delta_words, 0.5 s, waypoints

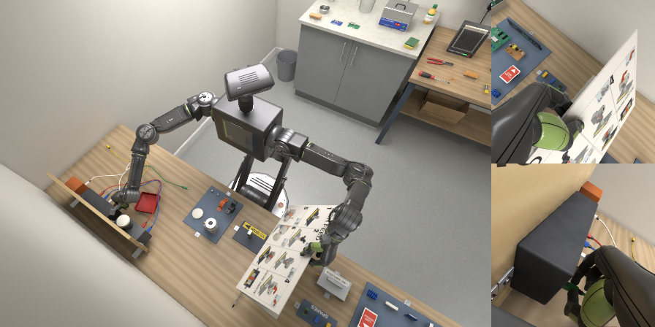R -718 1300 563, -17 98 -10, -84 -9 53, 0, tips 16 35 107, 18 56 108, 7 45 63, -10 43 55, -22 42 50. L 149 961 229, -67 72 19, -31 -50 81, 0, tips 22 -46 121, 23 -59 124, 6 -52 122, -10 -43 56, -22 -42 51. Base. Camera 1364, -5 85 53, 100 5 0

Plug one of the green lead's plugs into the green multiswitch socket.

R left 5 up 3 near 9 tipaway 0 close 1t506529476i509468467m500500500r500500500l501500500 L up 1 tipaway 0t497459467i496526486m498518488r500499500l501501501 B500500500
